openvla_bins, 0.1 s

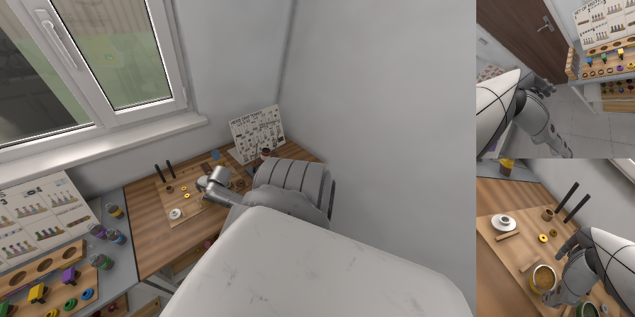R -167 185 816, 0 72 69, -80 -41 43, 43, tips 12 10 134, 16 92 135, 7 47 80, -11 44 71. L -572 558 1, 0 72 69, 91 28 -29, 104, tips 9 10 133, 25 -112 135, 6 -113 135, -11 -113 131. Base. Head -66 44. Camera 774, 0 -72 -70

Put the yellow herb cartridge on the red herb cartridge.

128 133 133 128 128 128 106 128 128 128 128 128 128 128 128 128 128 128 128 128 128 128 128 128 128 255 128 128 128 128 128 128 128 128 128 128 128 128 128 128 128 128 128
